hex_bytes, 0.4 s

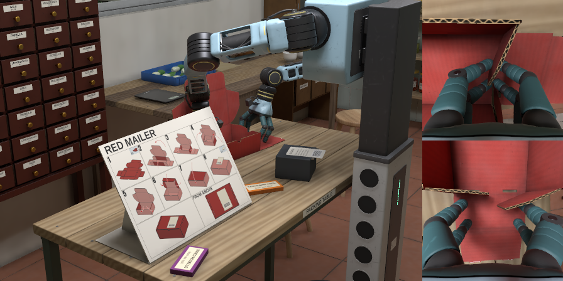R 142 705 2077, -30 93 -19, -69 -7 72, 75, tips 19 -46 131, 19 46 131, -19 44 131, -19 -44 131. L -23 719 1909, 12 98 -13, -72 0 -69, 0, tips 19 9 131, 19 -6 131, -19 -6 130, -19 8 130. Base. Camera 739, 0 33 94, 100 1 0

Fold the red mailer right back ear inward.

A338878E67FC93D80357E800800800800800800800800800800800800800800800800800800FFF800800800800800800800800800800800800800800800
